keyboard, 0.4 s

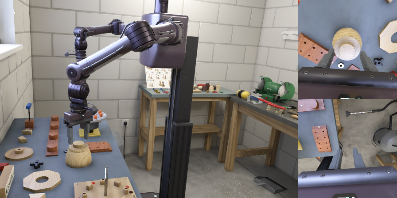R -428 301 1664, 0 100 0, -30 0 95, 28. L -265 443 996, 0 100 0, -64 0 -77, 66. Base. Camera 552, 2 25 97, 100 -7 0

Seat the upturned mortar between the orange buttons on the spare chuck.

L> f13
